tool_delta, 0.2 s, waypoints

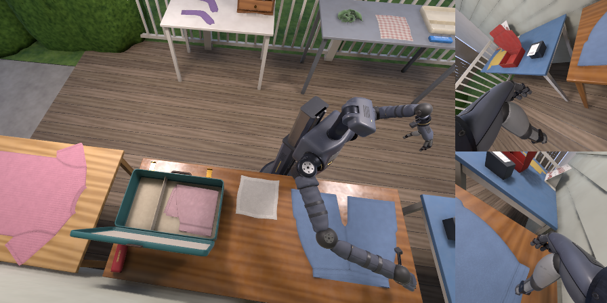R 836 1290 -23, 0 100 0, 97 0 -25, 91, tips 15 -6 124, 21 99 126, 4 100 125, -12 100 122, -28 100 105. L 1092 1155 666, 0 100 0, -63 0 78, 91, tips 15 6 124, 21 -99 126, 4 -100 125, -12 -100 122, -28 -100 105. Base. Camera 1392, 0 88 47, 100 0 0

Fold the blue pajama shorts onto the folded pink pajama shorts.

R500499500500500500479t500513500i500488500m500488500r500488500l501490504 L509493500500500510479t500487500i500512500m500512500r500512500l501510504 B500500500
